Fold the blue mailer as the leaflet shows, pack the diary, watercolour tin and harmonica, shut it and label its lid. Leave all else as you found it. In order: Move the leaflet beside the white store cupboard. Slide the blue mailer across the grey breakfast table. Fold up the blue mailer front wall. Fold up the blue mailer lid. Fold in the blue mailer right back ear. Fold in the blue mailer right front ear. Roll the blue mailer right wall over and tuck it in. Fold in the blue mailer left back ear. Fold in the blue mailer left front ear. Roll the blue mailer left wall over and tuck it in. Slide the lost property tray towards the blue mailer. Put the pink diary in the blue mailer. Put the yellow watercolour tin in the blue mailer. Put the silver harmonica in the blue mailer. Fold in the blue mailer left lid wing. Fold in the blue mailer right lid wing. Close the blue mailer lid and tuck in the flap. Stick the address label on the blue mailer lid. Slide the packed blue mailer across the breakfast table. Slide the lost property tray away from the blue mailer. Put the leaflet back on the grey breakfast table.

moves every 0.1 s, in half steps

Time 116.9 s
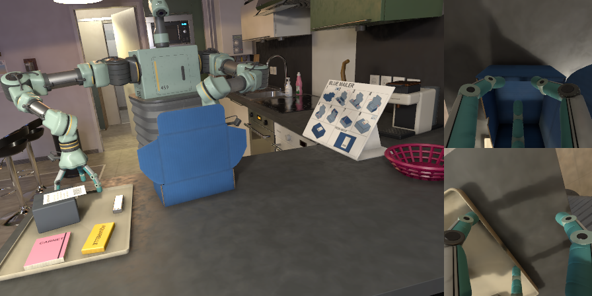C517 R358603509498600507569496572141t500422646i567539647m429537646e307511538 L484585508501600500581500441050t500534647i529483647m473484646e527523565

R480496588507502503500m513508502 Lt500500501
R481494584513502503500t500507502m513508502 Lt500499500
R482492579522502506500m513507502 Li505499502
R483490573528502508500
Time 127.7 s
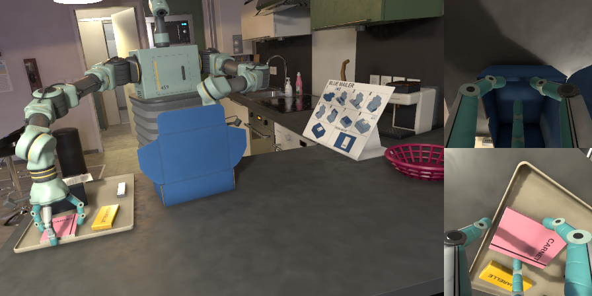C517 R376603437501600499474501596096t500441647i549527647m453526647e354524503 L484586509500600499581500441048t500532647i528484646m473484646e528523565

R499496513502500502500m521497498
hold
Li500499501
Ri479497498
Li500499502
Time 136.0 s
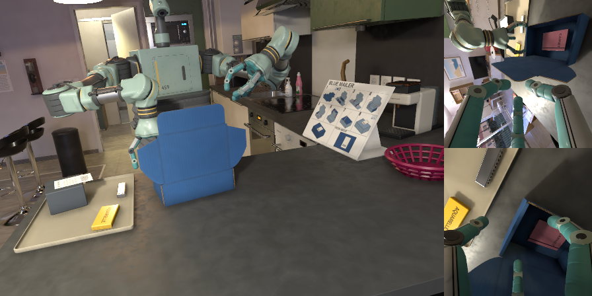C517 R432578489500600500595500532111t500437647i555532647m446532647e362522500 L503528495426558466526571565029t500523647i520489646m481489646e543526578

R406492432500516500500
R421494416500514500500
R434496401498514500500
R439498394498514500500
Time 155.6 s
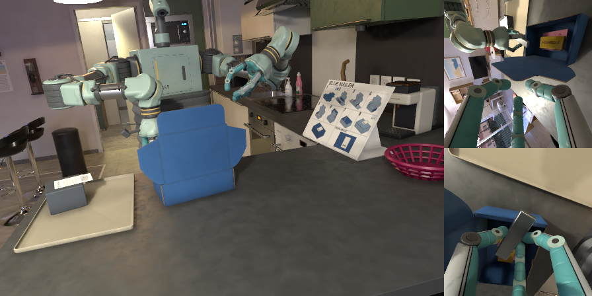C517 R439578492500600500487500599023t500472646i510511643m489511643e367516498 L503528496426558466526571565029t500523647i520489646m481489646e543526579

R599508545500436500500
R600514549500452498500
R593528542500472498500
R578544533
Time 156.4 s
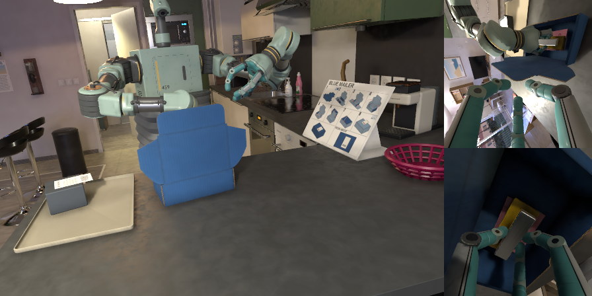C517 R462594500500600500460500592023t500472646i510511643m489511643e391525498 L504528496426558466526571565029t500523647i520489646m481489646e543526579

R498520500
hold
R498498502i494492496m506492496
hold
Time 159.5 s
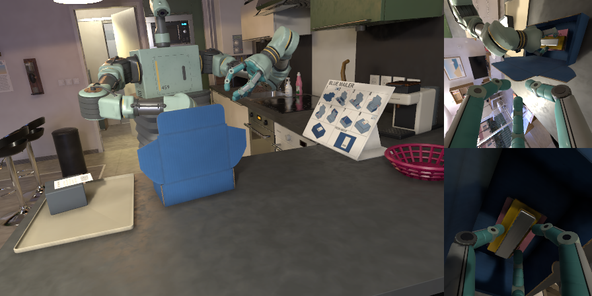C517 R461596500500600500460500592054t500465647i530518647m470518646e391527498 L503528495426558466526571565029t500523647i520489646m481489646e543526578

R498478502
R492456502498508500500
R480428502498524502500
R456420497496544503500 L481510496
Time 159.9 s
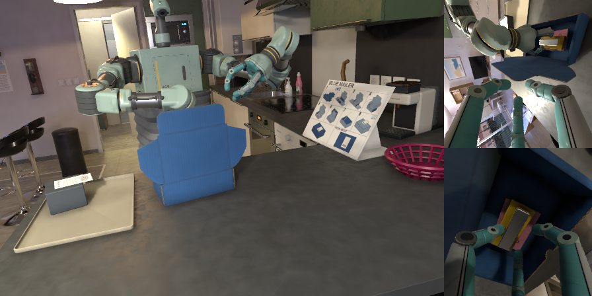C517 R460587500500600499468501595054t500465647i530518647m470518646e390523497 L503528495426558466526571565029t500523647i520489646m481489646e543526578

R426440489495560505500 L447534482
R404468481493570506500 L425552473496502499500
R390486474493574504500 L425552473489508496500
R388492472491574504500 L447538482480514492500
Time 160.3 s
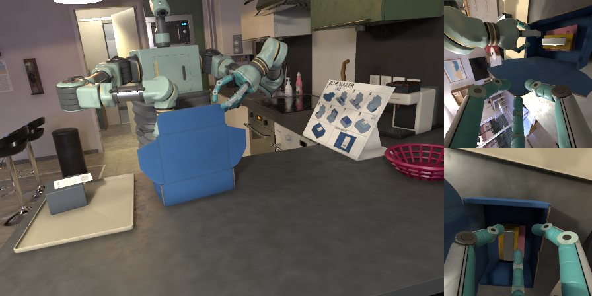C517 R443582496496600496510505599054t500465647i530518647m470518646e377519497 L492536491426558466529573562029t500523647i520489646m481489646e538531575

R392498473493572504500 L470522492473520487500
R417514483493558504500 L486512501466524485500
R451544492496534503500 L495504507464528483500
R482570500 L500502510461528481500
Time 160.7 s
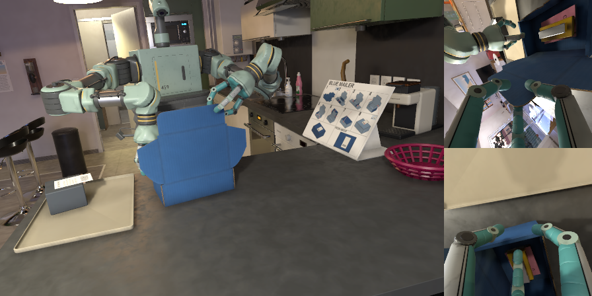C517 R429586492493600494541508591054t500465647i530518647m470518646e363521499 L489539490426558466544580541029t500523647i520489646m480489646e536534575

R498582502 L502500510459528482500
R505576503 L500502510459526480500
R509562506 L498502511457524480500
R512544508 L497502515457518478500
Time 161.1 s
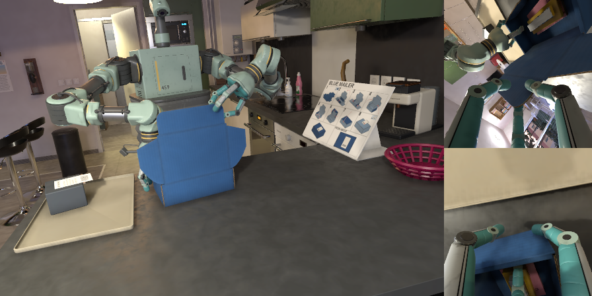C517 R430600493492600494541508591054t500465647i530518647m470518646e364529501 L489540491427558462558581511030t500523647i520489646m479489647e538535577

R510532508 L495502517455514479500
R508526507 L494502520454510477500m502499500
R505524505 L494504520452508477500e507546533
R503520504 L494506520452504477500m506498499
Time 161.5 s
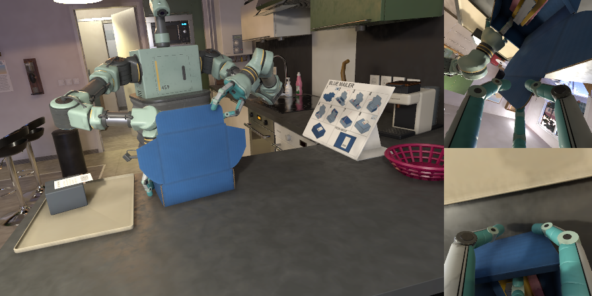C517 R431604493493600494541508591053t500465647i532517647m472517645e366533501 L488541494433555450569571486032t500522647i520489646m474491648e541541583

L494508520450502478500m507498498
R496516503m497502503 L493510518450502478500m509498498
Ri497502500m496503503 L493512516450502478500m511499497
Rm495503504 L495512515450502478500t500502501m513499497
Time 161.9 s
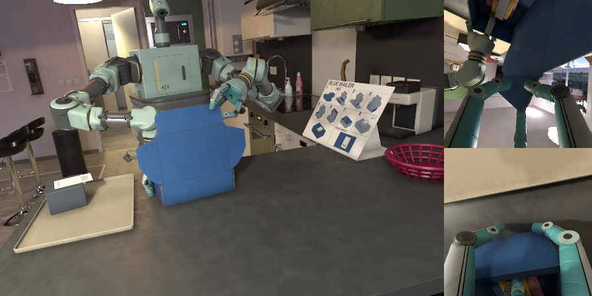C517 R432604493494600494541508591053t500465647i533516646m472516644e366533501 L487543497439546436577554466033t500521646i520489646m471491648e541551591

Rm495504504 L495514515450500478500m515499496
Ri496503500m494504504 L497516513450500478500t500503501m517498496
Rm493505504 L496516511448500476500t500504501m519498495
Ri495503500m493505505 L496518511448502476500t500505501m521498494
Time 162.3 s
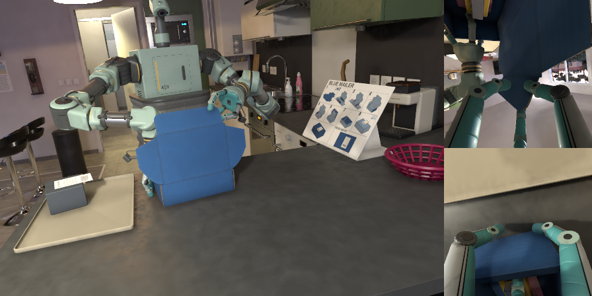C517 R432604493495600494541508591053t500465647i532517647m472516645e366533501 L486546498445532423583531454033t500521646i520489646m471491648e540561599

Rm492505505 L496520511450502476500m522498494
Rm491506505 L498520509450500476500t500505501m523498493
Ri495502500 L499520506450500476500t500505501m523498493
Ri494502500m490506505 L501520504450500476500t500506502m524498493
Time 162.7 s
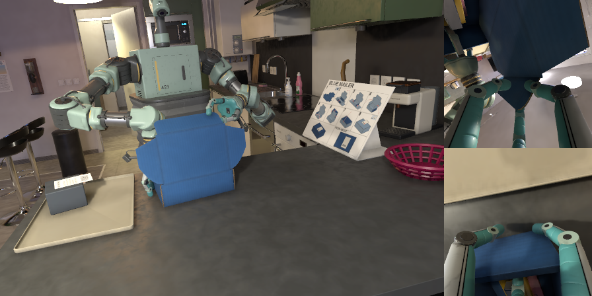C517 R431604493495600494541508591053t500465647i532518647m472516646e365533502 L485550499448515416585505448031t500521646i520489646m475490647e536571608

L502520502450500476500m524497493
Ri494502499m489507504 L502518500450500476500t500506502m524497492
Rm488507504 L502516500450500476500t500506502m523497492
L502516498452500477500m522498492
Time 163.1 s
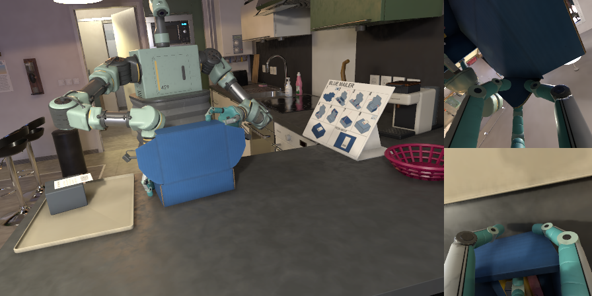C517 R431603493495600494541508591053t500465647i531518647m472517646e365533502 L485554499448497415584479450029t500521646i520489646m480488647e533576614

Ri494502499m487507504 L505514495457500478500t500507502
L507514494463498481500m521499492
L505512495463498481500t500508502e428552499
Rm486508504 L503510495461500480500m520500492e407560493
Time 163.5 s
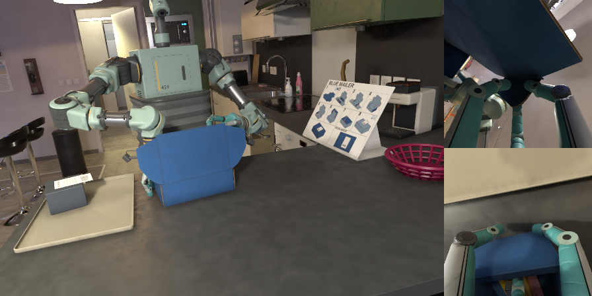C517 R431603493495600494541508591053t500465647i531518647m472517646e365533502 L486557498448483417581461457028t500521646i520489646m481487647e529579616

Ri494501498 L503510495463500481500
Rm485508504 L504506497472498485500t500508502
Rm485508504 L502502500483498489500t500509503m519501492
hold
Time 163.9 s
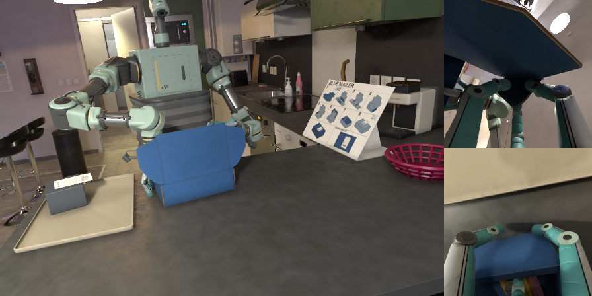C517 R431603493495600494541507591053t500465647i530518646m471518646e365533502 L486558498446474420578450464028t500522646i520489646m482487646e517586614

Rm484508504 Lm518501492
hold
hold
R497518505i495501499m483508504 L498486502519502512500t500516502i506497500m511498494e552472504
L496478503538504527500t500524501i511494500m504494495e611432503
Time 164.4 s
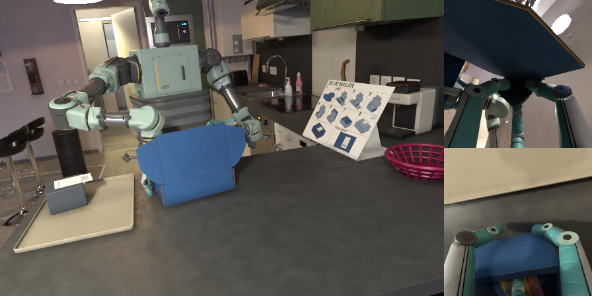C517 R431603493496600494541507591054t500465647i530518646m471518646e365533502 L486557498447477419580455460032t500525646i522487646m482488646e518586614

R497518505m483508504 L497472507551504536500t500525500m501492496e656388496
Ri496501500m483507504 L500474508553504538500t500524500m500491497e659356481
Rm483507504 L502476508553502540500t500517500m499492499
Rm483507504 L504472507556502543500i501499500m499494500
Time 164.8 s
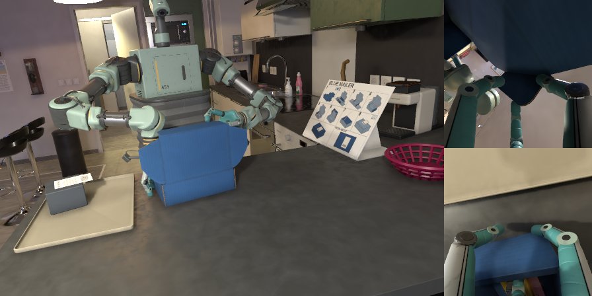C517 R431603493495600494541507591054t500465647i529518646m470518646e365533502 L485554498448491415586492449058t500545646i530483647m477480643e545563612

L506472507558500545500t500499500i495503499m501503501
Ri498501500 L506478509561500547500t500485499i488506497m504509500
Rm483506504 L506478511561498549500t500479497i483510494m509512497
L507476513561498549500t500499501i505497501m491499503
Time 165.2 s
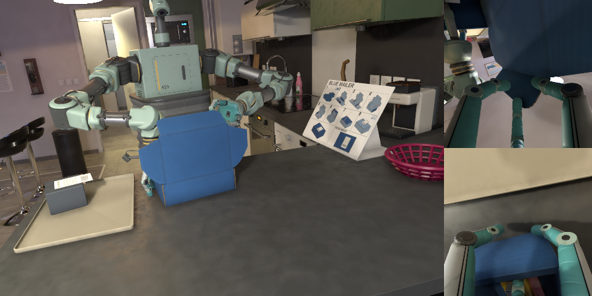C517 R431603493495600494541507591054t500465647i529518647m469518646e365533502 L486550500449508414582536455033t500532645i518490643m482488642e558537606

Ri499501500 L512472518559496549500t500502501i509495502m490496503
L518468527557496547500t500503501i512493503m488494503
Ri500501500 L528472537547498537500t500498500m492496501
Ri500501499 L540480545530502518500m495498501
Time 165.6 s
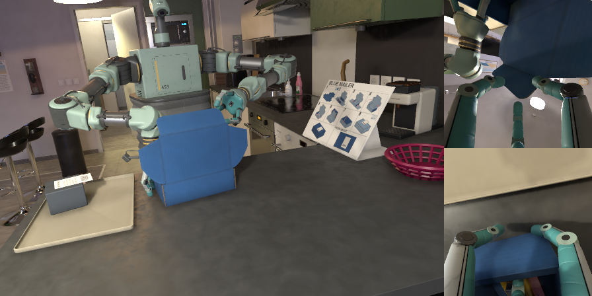C517 R431603493495600494541507591054t500465647i529518647m469518646e365533502 L489545505447521418568568473054t500536646i530483646m469482646e562519607

L545500542509510494500m499499501
Ri501501500 L543520530490518473500m501500500
Rm483506504 L538538517479524457500m501501500
L534546507471526451500
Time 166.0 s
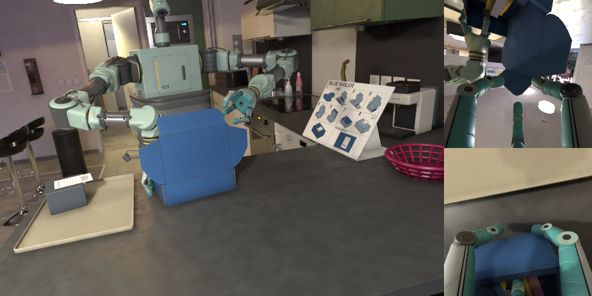C517 R431603493495600494541507591054t500465647i530517646m469518646e365533502 L497549511442526423575554462055t500535646i531482646m469482647e565514614

L536548505469528447500
L535548503469528447500
Ri501502500 L534548505469528447500
Rm482506504 L532546506469526449500
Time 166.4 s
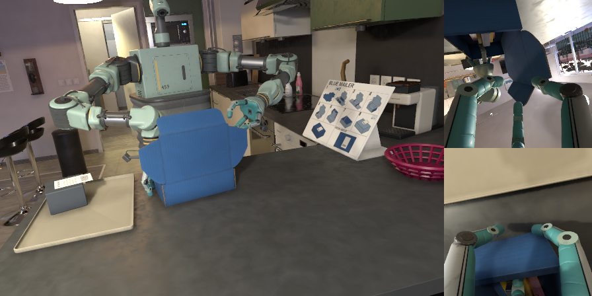C517 R431603493495600494541507591054t500465647i530518646m470518646e365533502 L503558511438531428579519441054t500535646i531482646m469482647e566518616

L533548501469526449500
L534548495470524453500
Ri500501500 L534550477475522460500
L533552452482516471500
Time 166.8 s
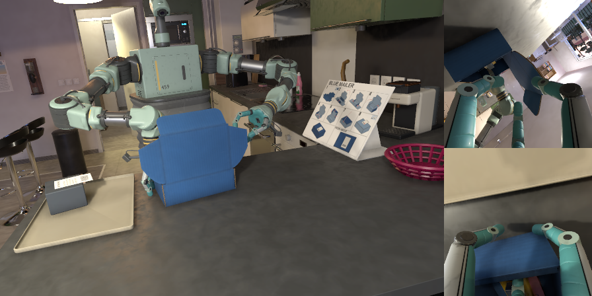C517 R431603493495600494541507591055t500465647i531518646m469518646e365533502 L510567510437535431570487430054t500535646i531482646m469482647e565524616

L513546434490508482500
L479536427
L453518449500498500500
L451504490506494507500
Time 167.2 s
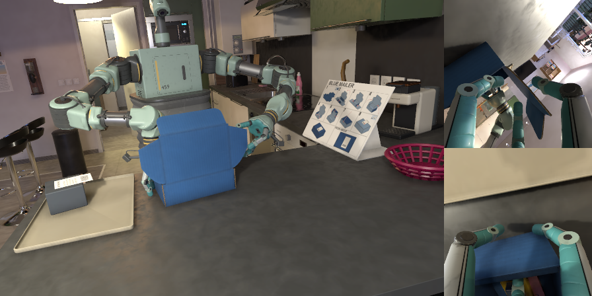C517 R431603493495600494540507591055t500465647i531518646m470518646e365533502 L506573499437537431568482429054t500535646i531482646m469482647e559530605

Ri499500500 L459496529511488514500
L465488546518482519500
Rm481506504 L461488547522476526500
L455486540525472532500
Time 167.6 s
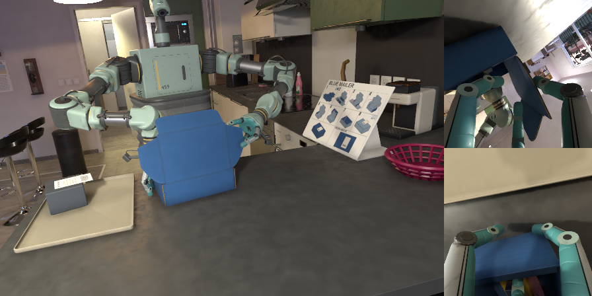C517 R431603493495600494541507591054t500465647i531518646m469517647e365533502 L500572506441536428577498436056t500537647i531482646m469482647e562526608

L447488529523472530500
Ri499500501m481507504 L441488519517476523500t500497500
L436490507511480514500
L436492495506484509500t500495499
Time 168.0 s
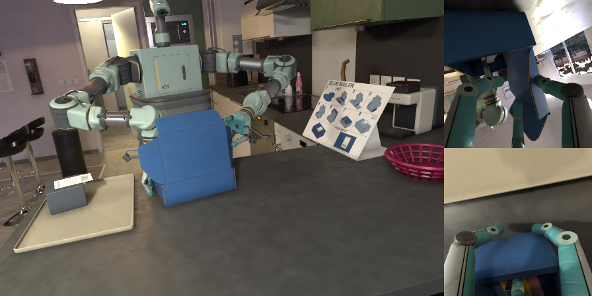C517 R431603493495600494541507591054t500465647i531517647m469517647e365533502 L491570509448536423585515450057t500538647i531482646m469482647e562520605

Rm481508504 L435492483503486505500t500494499
L439492472500486502500
Ri499501499m481508503 L446492464500486502500
L452490457500486502500t500495499
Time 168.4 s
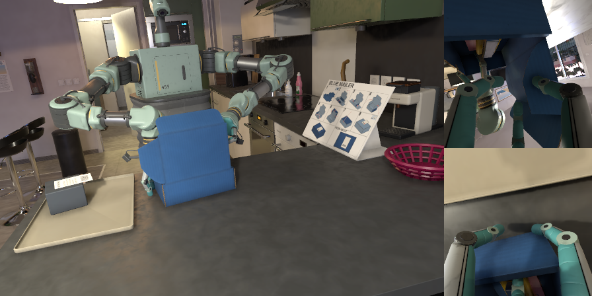C517 R431603493495600494541507591054t500465647i530518647m469518647e365533502 L481570505454536419589518458055t500536647i531482646m469482647e557519595

L461490449500484502500t500495499
L469492441498484502500
L479494439498482502500
L491496438499482504500t500500501e464506454
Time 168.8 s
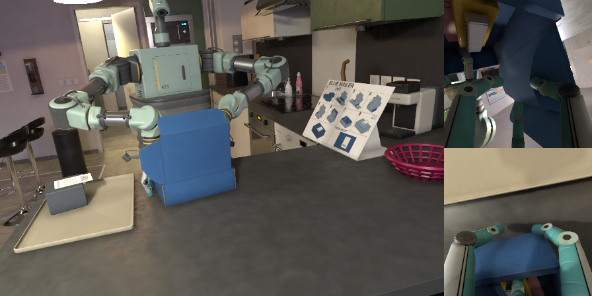C517 R431603493495600494541507591055t500465647i530518647m469518647e365533502 L476569495463535414593519468052t500531646i531482646m469482647e550520586

R496520503 L498496451500486502500
L502498469t500502500
Ri501500500 Lt500503500
Lt500504500
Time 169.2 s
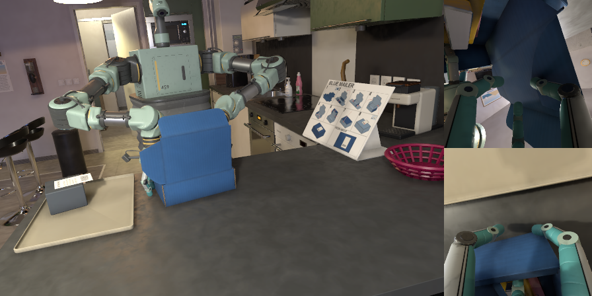C517 R431603493496600494541507591055t500465647i530518647m469518646e365533502 L476568489466535413594520472053t500532646i531482646m469482647e547519581

hold
Lt500504501
L503498514500502500500t500504501
L506500540500510498500t500504501
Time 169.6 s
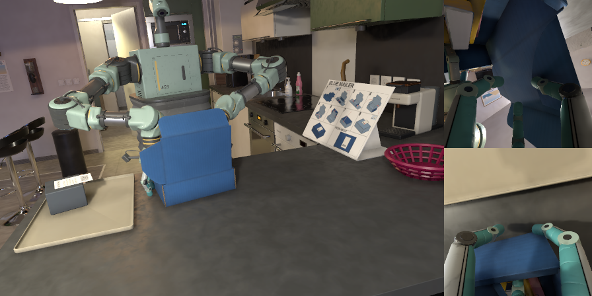C517 R431603493496600494541507591055t500465647i531518647m469518646e365533502 L477568491466535413594520471054t500535646i531482646m469482647e547519581

Rm483506504 L513500561500516498500t500504501
L521502571499520496500
L531504569499520496500
L542506563499520496500
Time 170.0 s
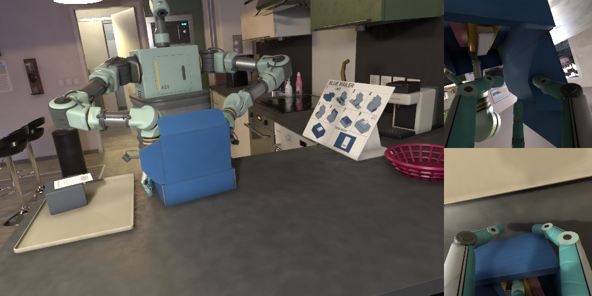C517 R431603493496600494541507591055t500465647i531518647m469518646e365533502 L480569503457536417590517461056t500537647i531482646m469482647e554519591

L550506553500518498500
L556506545500516498500t500498500
R494508501 L551504547500512498500
R492490502 L538502555
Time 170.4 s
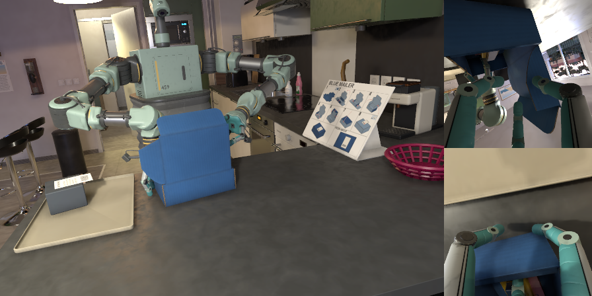C517 R431603493495600494541507591056t500465647i531518647m468518647e365533502 L490570512450536421587516453055t500536647i531482646m469482647e561519604

R490466500 L516502558509504494500
R489438498 L494502548525500484500
R489408498m504499499 L482502532541498473500
R490386500m514495497 L480504523554494464500
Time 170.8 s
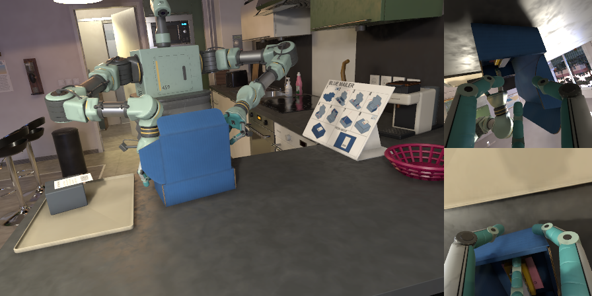C517 R430592493493600494541509591064t500465647i531518647m457523650e364527500 L490572519454553429588515455055t500536647i531482646m469482647e562506603

R490392500499498496500m515495497 L489506515555494462500
R489418496500494488500m509496497 L495504507548494467500
R485448495500490482500 L498506502537494474500e387380417
R484464493499488478500m502499499 L500506500532494477500e403418436
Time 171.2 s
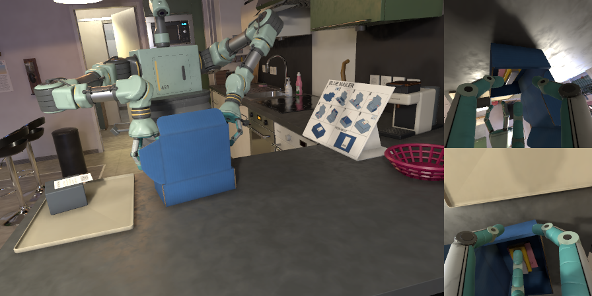C517 R427578492501600494537506593055t500465647i531518647m469518646e358519500 L489574521469578446592510462055t500536647i531482646m469482647e543475585

R487472495499486476500 L500506500528496478500e418444450
R491478494499486474500 L500504498527496480500e430462459
R491484494496486472500 L498506498527498482500e437474462
R490484492496486472500 L498506498525496484500e439480464
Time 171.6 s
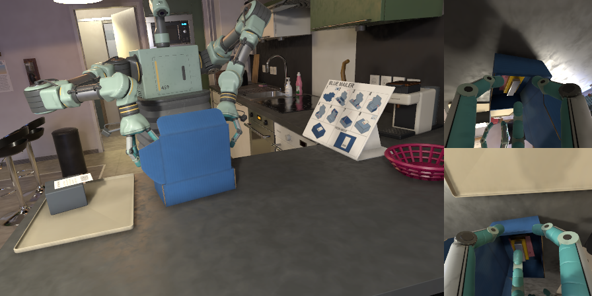C517 R426575490517598493530501595055t500465647i531518647m469518646e348520504 L489576521481589460594504465055t500536647i531482646m469482647e531467577

R490484492496486472500 L498506498525496484500e439484464
R490486490496486470500 L500508498527496482500e444494465
R491488486493484465500 L498510498530496479500e456514464
R490488482490482461500 L498512498534496477500
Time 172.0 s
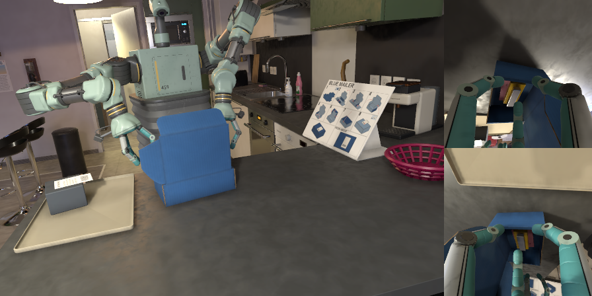C517 R425573487537593492521500598055t500465647i531518647m469518646e337521510 L490577519493597475595499467055t500536647i531482646m469482647e521465572

R489488478489480457500 L496516501538496476500
R486488472485476448500 L496526499542496475500e467560452
R485488466483474440500 L496538499538496478500e475580450
R484488461481474437500 L498554500525496484500e498594460
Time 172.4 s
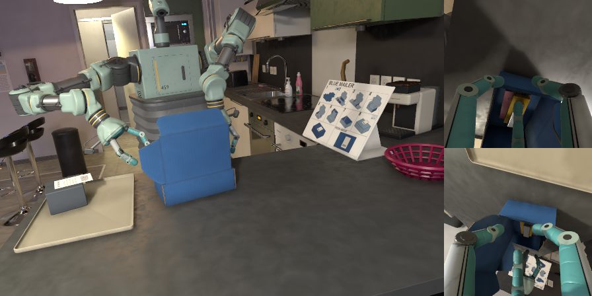C517 R423570482565575493506504600055t500465647i531518647m469518646e324522520 L489583519507600499595492468055t500536647i531482646m469482647e515474564

R487490458481476439500e469526537 L501564504e513592475
R491494455482478442500e490546522 L503570504e525594484
R498498453482478444500 L503570504e529592492
R512508440484482454500 L496562501e523590493
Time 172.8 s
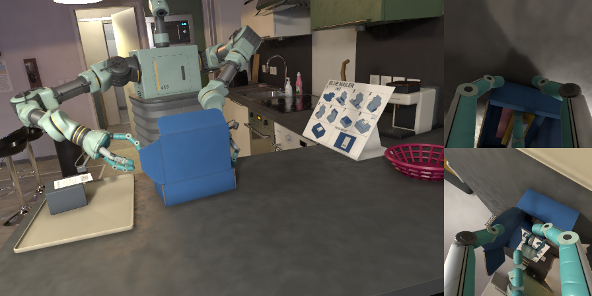C517 R422569473588548497495514599055t500465647i531518647m469518646e320528525 L489596519509600501595491469055t500536647i531482646m469482647e519490560

R527520431489488468500 L489550498e513576495
R555524450494494481500 L489538496e503562493
R578520482 L491530498e501552496
R565508519502502498500 L496524501e504544499
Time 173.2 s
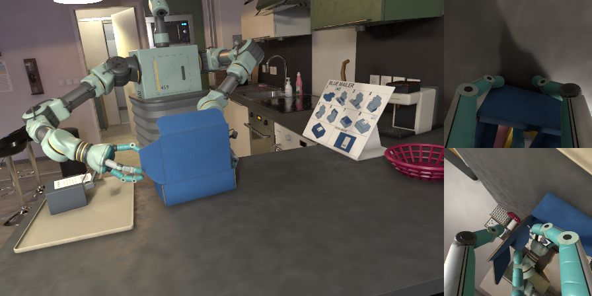C517 R432574465593537500493518598055t500465647i531518647m469518646e331541520 L487603518510600501595491469055t500536647i531482646m470483646e520501560

R527498543510508500500 L499522504e504538501
R494490558521514502500e482494510 L502518508e502530500
R484488562531520500500e454476526 Lm498498502
R494488560536526499500
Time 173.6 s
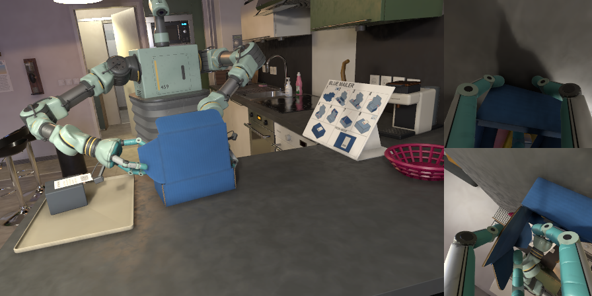C517 R432572474593537496502505600056t500463647i531518647m469518646e327539523 L487604518509600499595492469053t500536647i531483646m471485645e522505560

R504488560540528498500 Li499499501m497497503
R519488559534526497500t500502499 Lm496496504
R530490557524522497500
R541492549514518497500t500505499 Lm495495504
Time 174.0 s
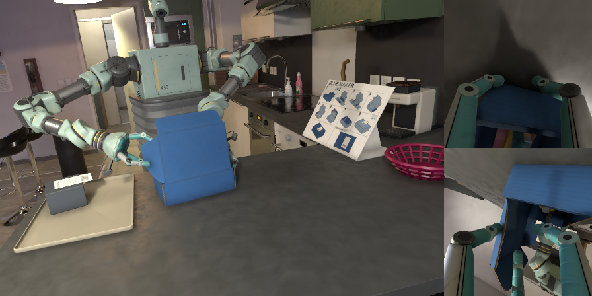C517 R434571483592537488519486597057t500461647i531518647m469518646e322533525 L487604518508600499595492469053t500536647i532483647m472484645e522505561

R545492538508514498500 Lm494495504
R545492529504510499500t500506499
R541492522502508500500 Li498499499m494494504
R536492517500506500500 Lm493494504
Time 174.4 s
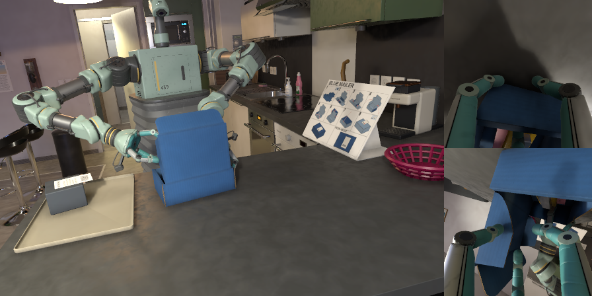C517 R441571487591537483525483595055t500464647i531518647m469518646e324528522 L487604518508600499595492469053t500536647i531482647m472484645e522505561

R533492513500506500500t500504499
R531492512500506500500 Li498499500m492494505
R538492506502508498500t500504499 Lm491493505
R551492502502512498500 Li497499500
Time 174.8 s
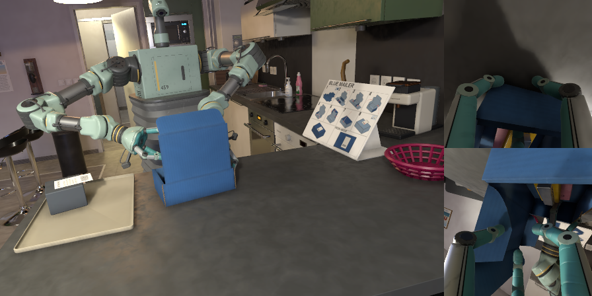C517 R446569489591536479529482594054t500466646i531518647m469518646e326534522 L487603518508600499595492469053t500536647i531482647m471484646e523505561

R560494492502516500500t500503500 Lm490493505
R561494481502518500500 Lm490492504
R555494470502518500500t500501500
R550496463502518498500t500499500e557550490 Lm489492504
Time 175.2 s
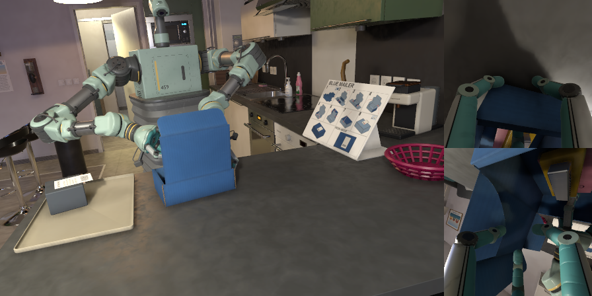C517 R456569485588536470538480590053t500468646i531518647m469518646e336548521 L487603518508600499595492469054t500536647i530482647m471483646e523505561

R536496468502516498500t500498501e545534491
Li498500499
R507498494t500497501 Lm488492504
Rt500497501
Rt500496501 Lm487492504
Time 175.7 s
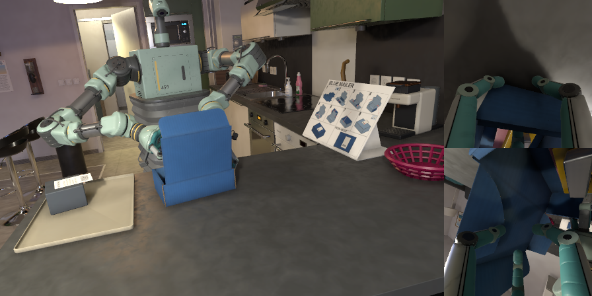C517 R460569482587536466543479588053t500467646i531518647m469518646e341552520 L487603518508600499595492469053t500536647i530482646m471483646e523505561

Rt500496501 Li499500500
R490498510498494502500t500486500i507504500m493504500 L502518508t500508500i507495500m479486503
R468498525498488502500t500475499i514508500m485508500 L506518507t500511500i512493500m474484502
R447498531496482503500t500465498i520512500m479512500 L508518507i512493500m472483501
